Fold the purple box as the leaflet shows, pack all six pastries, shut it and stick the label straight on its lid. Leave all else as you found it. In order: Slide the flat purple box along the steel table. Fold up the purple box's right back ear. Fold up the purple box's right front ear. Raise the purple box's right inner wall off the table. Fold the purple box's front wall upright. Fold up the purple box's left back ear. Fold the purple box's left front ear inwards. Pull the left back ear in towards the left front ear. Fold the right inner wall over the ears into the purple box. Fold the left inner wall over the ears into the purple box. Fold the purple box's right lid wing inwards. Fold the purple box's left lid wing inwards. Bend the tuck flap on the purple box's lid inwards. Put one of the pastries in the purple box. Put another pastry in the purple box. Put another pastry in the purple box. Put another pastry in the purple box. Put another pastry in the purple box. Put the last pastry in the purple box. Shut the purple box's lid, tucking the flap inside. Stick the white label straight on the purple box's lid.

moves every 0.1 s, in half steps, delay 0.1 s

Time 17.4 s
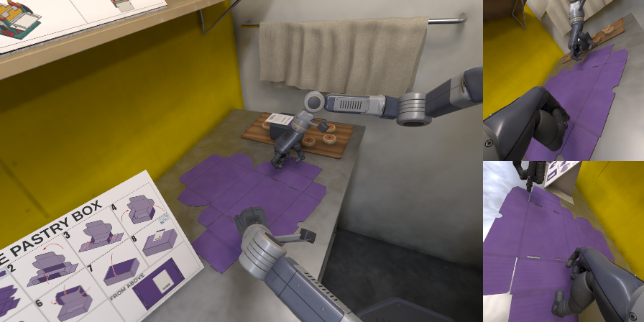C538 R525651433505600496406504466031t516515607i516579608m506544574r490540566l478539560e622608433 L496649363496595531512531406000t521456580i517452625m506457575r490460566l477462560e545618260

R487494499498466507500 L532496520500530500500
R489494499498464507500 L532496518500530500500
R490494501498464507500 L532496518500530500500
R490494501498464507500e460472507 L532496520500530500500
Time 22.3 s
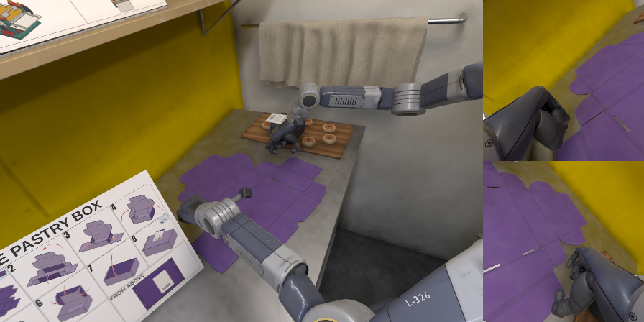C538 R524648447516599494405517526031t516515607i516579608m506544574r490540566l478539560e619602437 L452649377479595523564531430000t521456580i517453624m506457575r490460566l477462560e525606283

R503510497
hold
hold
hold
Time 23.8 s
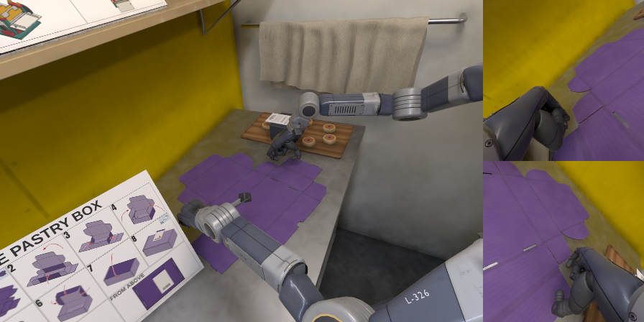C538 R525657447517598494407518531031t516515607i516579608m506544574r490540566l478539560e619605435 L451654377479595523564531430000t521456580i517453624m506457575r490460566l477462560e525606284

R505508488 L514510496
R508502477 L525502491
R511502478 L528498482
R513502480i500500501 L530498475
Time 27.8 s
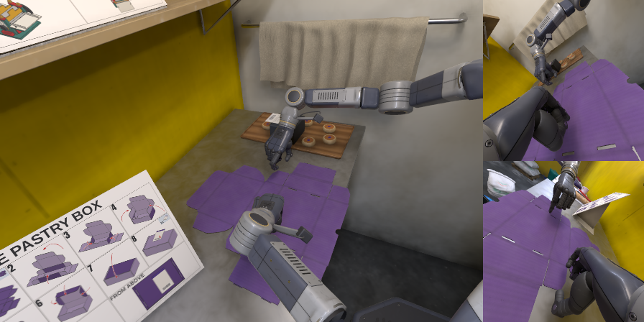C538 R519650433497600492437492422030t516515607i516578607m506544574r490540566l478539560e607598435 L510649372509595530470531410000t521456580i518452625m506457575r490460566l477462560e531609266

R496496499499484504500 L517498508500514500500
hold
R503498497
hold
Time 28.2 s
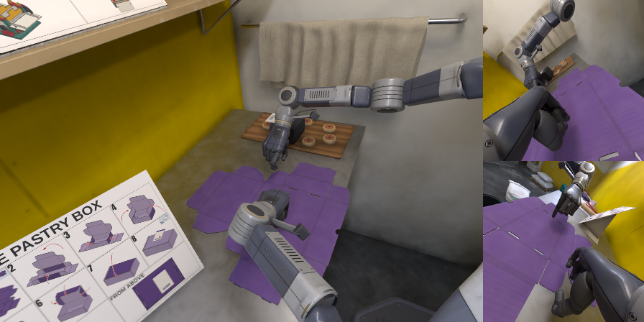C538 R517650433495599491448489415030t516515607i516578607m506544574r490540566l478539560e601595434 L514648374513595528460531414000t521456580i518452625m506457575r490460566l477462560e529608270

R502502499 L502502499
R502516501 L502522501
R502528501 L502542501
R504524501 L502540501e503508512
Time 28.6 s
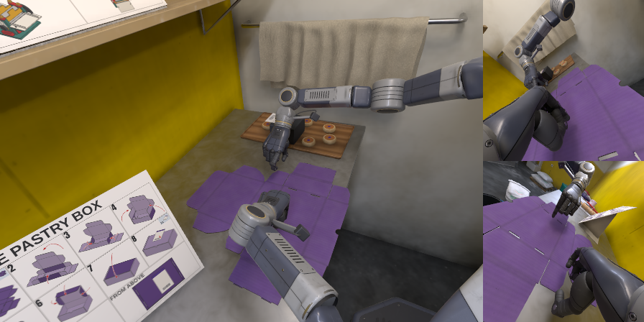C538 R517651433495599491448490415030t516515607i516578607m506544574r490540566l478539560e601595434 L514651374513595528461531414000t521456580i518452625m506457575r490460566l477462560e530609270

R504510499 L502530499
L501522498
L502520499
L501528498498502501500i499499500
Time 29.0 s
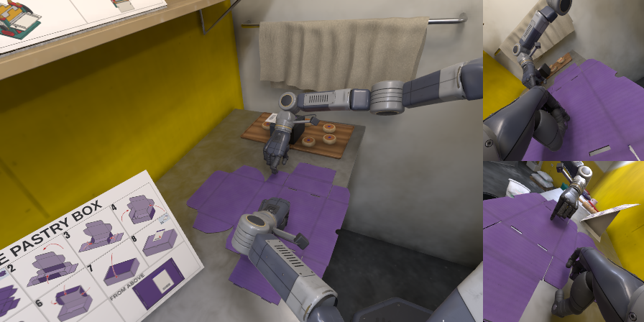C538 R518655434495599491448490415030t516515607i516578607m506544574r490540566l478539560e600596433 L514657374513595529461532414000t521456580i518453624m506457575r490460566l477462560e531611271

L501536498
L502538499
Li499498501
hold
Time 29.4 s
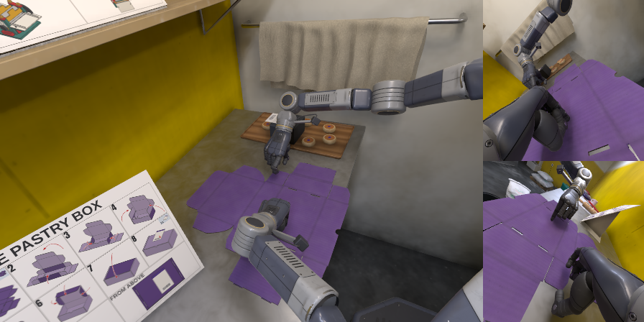C538 R518655433495599491448490415030t516515607i516578607m506544574r490540566l478539560e600596433 L514657374514594530460533414000t521456580i517454624m506457575r490460566l477462560e531611272

hold
Li499497501
R499502502 Li499497501
R497502503
R497502503
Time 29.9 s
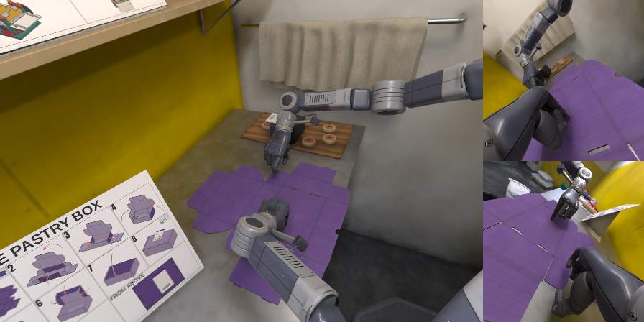C538 R518655433495599491448490415030t516515607i516578607m506544574r490540566l478539560e599596432 L514657374514594530460533414000t521456580i517453624m506457575r490460566l477462560e531611272

hold
hold
R496518499
R495532495
R495530495 Li499497501
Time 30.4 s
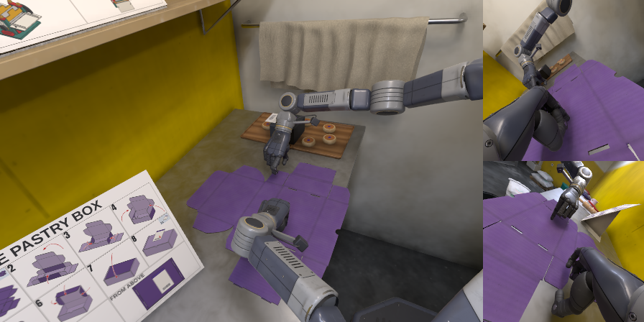C538 R518656434495599491448490415030t516515607i516578607m506544574r490540566l478539560e598596432 L514657374514594530460533414000t521456580i517453624m506457575r490460566l477462560e531611272

R496518499
R495508495
R493502491
R492502488
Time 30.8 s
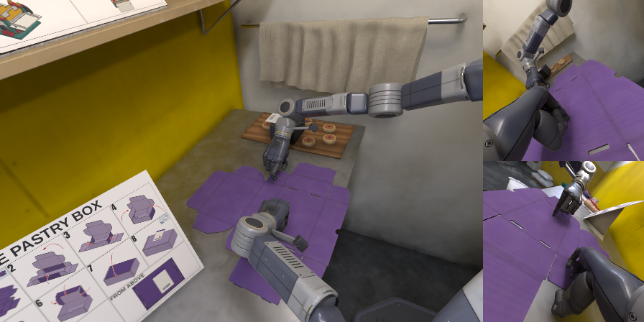C538 R517661432495599491448490415030t516515607i516578607m506544574r490540566l478539560e596597430 L514657374514594530460533414000t521456580i517453624m506457575r490460566l477462560e531611272

R492500488
R491488490501500498500t499500500
R491474488505500496500 Li499496501
R489464482512500492500t499502499e506484515
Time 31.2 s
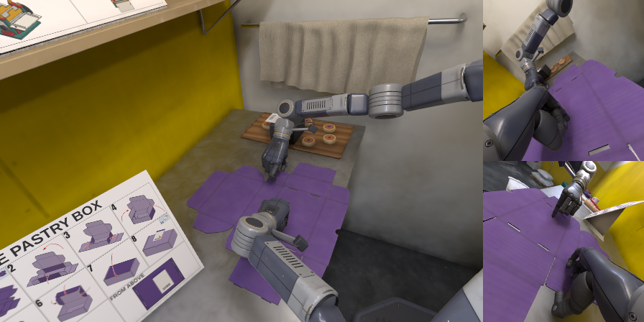C538 R516660430496600492448491415032t516514608i516578607m506544574r490540566l478539560e596597430 L514657374514594530460533414000t521456580i517453624m506457575r490460566l477462560e531611272

R485464477520500488500t499504498
R482468472522500488500 Li499496501
R484474473518500489500t499505498
R497482497503498497500
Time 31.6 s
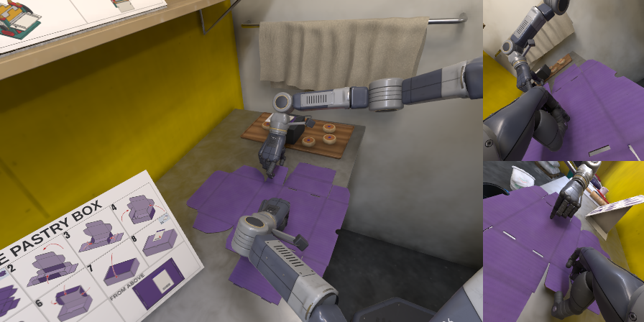C538 R514652428503600505447506415033t516513608i516578607m506544574r490540566l478539560e597593432 L514657375514594530460533414000t521456580i518454624m506457575r490460566l477462560e531611273

R514496527489498505500t499505498
R522514542480500512500t500502499
R521528538477500515500t500499500 Li499495501
R513540525478500512500t500497501 Li499495501
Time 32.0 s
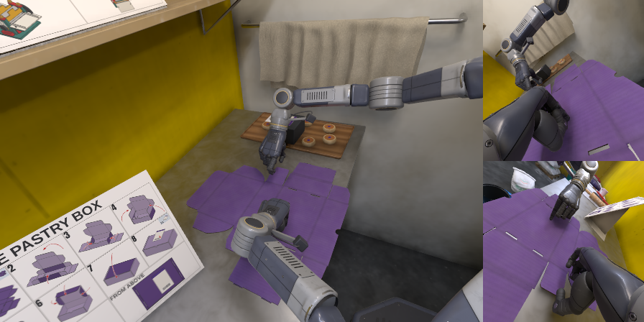C538 R516651431500600501448501415028t515518606i516578607m506544574r490540566l478539560e598593433 L514657374514594530460533414000t521456580i517453624m506457575r490460566l477462560e531611272

R506542515484500509500
R502528506491500505500 Li499494501
Li499493501
hold
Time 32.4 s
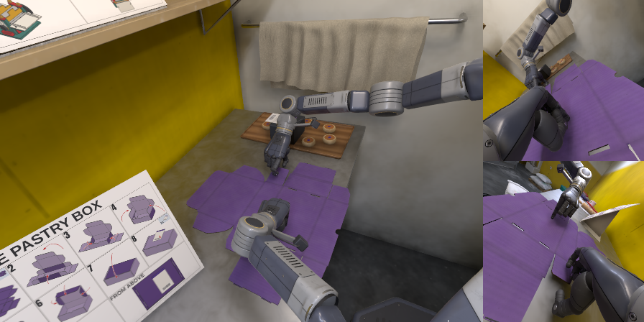C538 R518658434493599488448486416030t515515607i516578607m506544574r490540566l478539560e597596431 L514657374514594530460533414000t521456580i517453624m506457575r490460566l477462560e531611272

Li498492502
R498502499 L502536499
R493510489 Li498491502
R488516480501500498500 Li498491502
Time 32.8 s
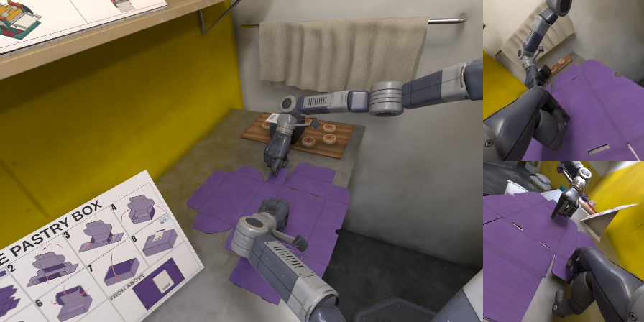C538 R518658434493599488448486416030t515515607i516578607m506544574r490540566l478539560e597596431 L514657374514594530460533414000t521456580i517453624m506457575r490460566l477462560e531611272

R485510475505500496500 Li498490502
R482500474509500495500 Li498489502
R482482472512500492500e500492506 Li498489502
R481468470512500492500e499486511 Li498488502
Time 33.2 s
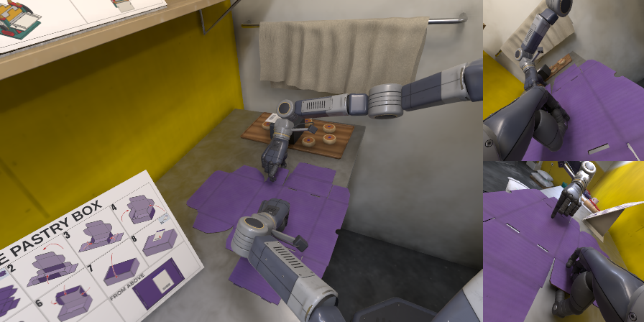C538 R515660429495599491448490415030t515515607i516578607m506544574r490540566l478539560e596597429 L514657374514594530460533414000t521456580i517452624m506457575r490460566l477462560e531611272

R477462463509500495500e493486506 Li498488502
R473466455505500496500i500496500 Li498487502
R469478448i501488501
R466494445 Li498487502
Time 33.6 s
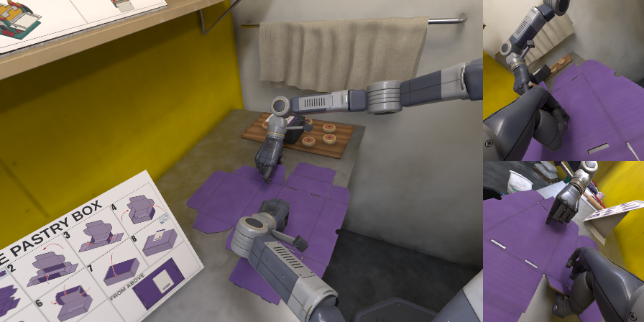C538 R510652421500600500448500415031t515515607i516577607m506544574r490540566l478539560e595594430 L514657374514594530460533414000t521456580i517452625m506457575r490460566l477462560e531611272

R469512446t501503500i500501500 Li497486502
R473528454t501508499i500501498m500500498r500500498l500501498
R478536465t501512497i501497496m500500497r500500497l501500497
R486534481t500507499i500497498m500500497l501500497
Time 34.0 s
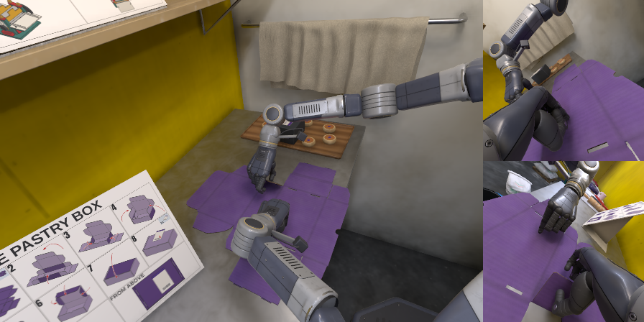C538 R504653410500600500448500415026t516516607i517570608m506544574r490540566l478539560e589595425 L514657374514594530460533414000t521456580i517451625m506457575r490460566l477462560e531611272

R505504509t501505499i501496500m500500497r500500497l501500497
R520472536t501504499i500497500m500500497r500500497
R524466551t501505499i501496500m500500497l500501498e526486534 Li498488502
R524474549i500496499r499501498
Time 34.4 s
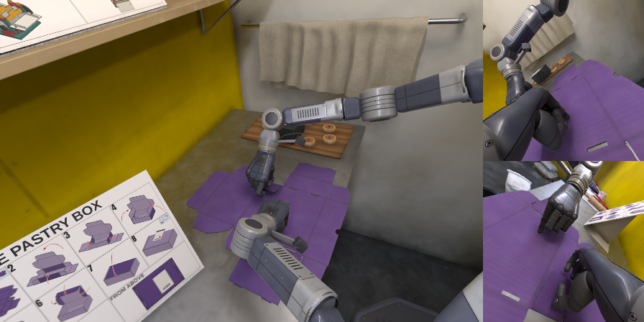C538 R504654409500600500448500415014t517526605i518566606m506544570r491540562l479539556e589595425 L514657373514594530460533415000t521456580i517450625m506457575r490460566l477462560e531611272

R521482546t500504500i500496500
R516490543t501504500i501496500
R511494534t501505499i501495499
R509498525t501506499i501494499
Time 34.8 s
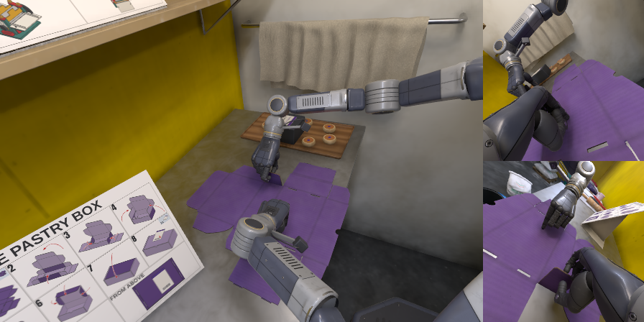C538 R508649419500600500448500415006t517531605i518562606m506544567r490541560l479540555e594593430 L514657374514594530460533414000t521456580i517450625m506457575r490460566l477462560e531611272

R504500515t501506498i501494498l500500499
Rt501506498i501494499m500500499
Rt499498502i499501503m500500507r500499506l500499505
Rt499496503i499502504
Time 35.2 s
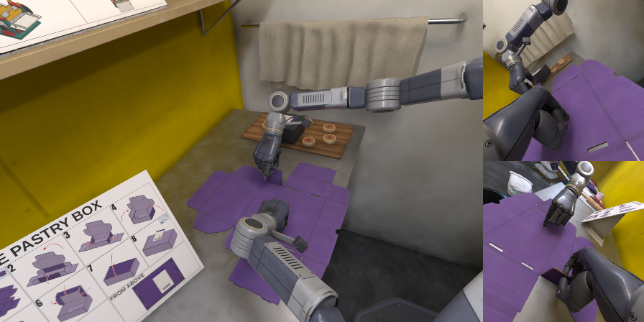C538 R510649422500600500448500415000t519538603i520555604m506544567r490541560l478540554e594593431 L514657374514594530460533414000t521456580i517450625m506457575r490460566l477462560e531611272

Rt500501500i500499500m500500505r500500504l501499504
Rt501510495i502490495m500501499r500501498l501501498
Rt502516492i503486491m500500497r500500497
Rt501512494i502488493m500500497r500500497
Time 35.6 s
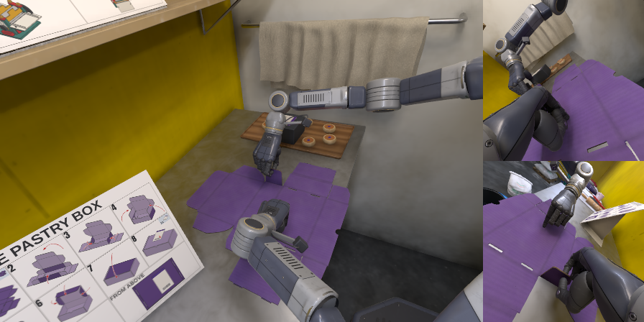C538 R510648422500600500448500415000t518539604i519554606m506543572r490541564l479539558e594593431 L514657374514594530460533414000t521456580i517450625m506457575r490460566l477462560e531611272

Rt501513494m500500497r500500497l500500498
R502504501i502488493m500500497l500500498
R514498496503500503500i503487492m500500497r500500497l500501498
R526492489506500507500t502513493i503486492m500500497r500501497l501501498
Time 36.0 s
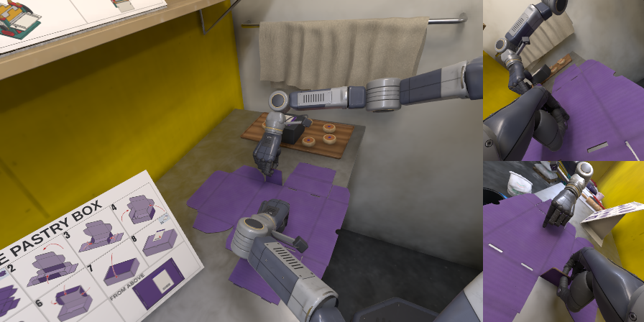C538 R510648422500600500448500415000t518540604i519554607m506544568r490541561l479540555e595593431 L514657374514594530460533414000t521456580i517450625m506457575r490460566l477462560e531611272

R537492484507500511500
R542494478508500512500t502514492i503485491m500501498r500501497l500501498e567528519
R545500475508500512500
R546506473508500512500
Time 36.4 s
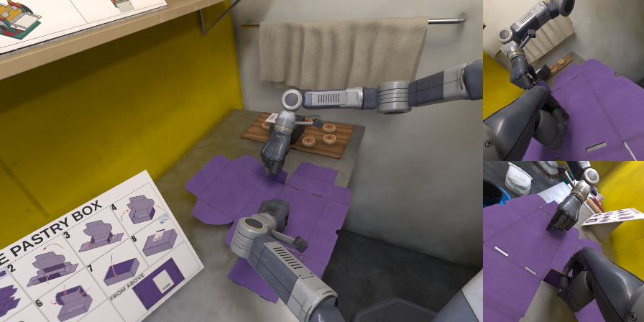C538 R516646419492599506447500415000t517540605i519554608m506544565r490541558l479541553e607598435 L514657374514594530460533415000t521456580i517449626m506457575r490460566l477462560e531611272

R545514473508498512500m500501499r500501499l500500499
R543522476507498511500
R538528479505500511500 Li498491501
R532534481505500511500
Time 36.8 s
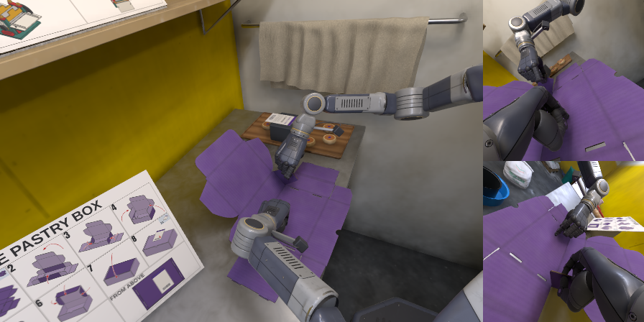C538 R525646414481598512447500415000t517540605i519554608m506545563r490542556l478542551e620605435 L514657374514594530460533415000t521456580i517448626m506457575r490460566l477462560e531611272

R527536484507498511500e547528481 Li498492501
R522536488507498509500 Li498492501
R512526492
hold
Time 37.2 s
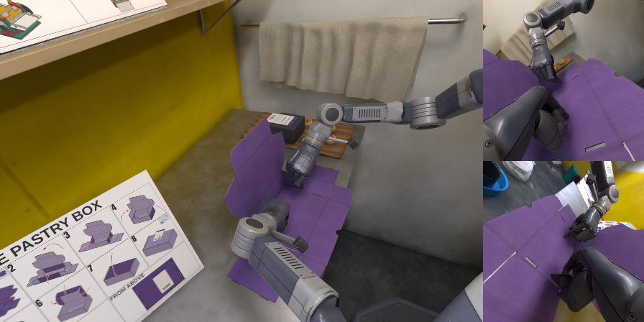C538 R530652410473595517447500415000t517540605i519554608m506545563r490542556l478542551e631612431 L514657374514594530460533415000t521456580i516448626m506457575r490460566l477462560e531611272

R498508501500500500500 Li498493501
Li498493501
hold
R497506503t502510495i502488492
